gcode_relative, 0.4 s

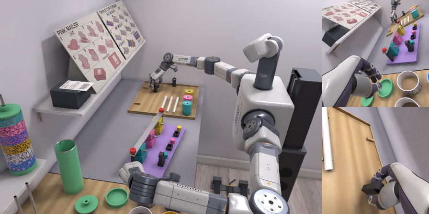R 628 -593 49, 12 -13 -98, 71 70 0, 30, tips 15 24 124, 23 69 126, 7 70 126, -10 40 66, -21 39 60. L 489 424 172, 17 -29 -94, -47 81 -34, 5, tips 15 -37 124, 24 -57 125, 6 -56 126, -10 -40 66, -22 -39 60. Base. Camera 290 1060 861, 15 -85 -50, -98 -18 1

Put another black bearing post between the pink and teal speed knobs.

T1 G91 G1 X0.0 Y0.0 Z0.0 A0.0 B0.0 C0.0 S15.8
T1 M100 (thumb) 0.0 7.1 0.0
T1 M100 (index) 0.0 -8.7 0.1
T1 M100 (middle) -0.1 -9.1 0.0
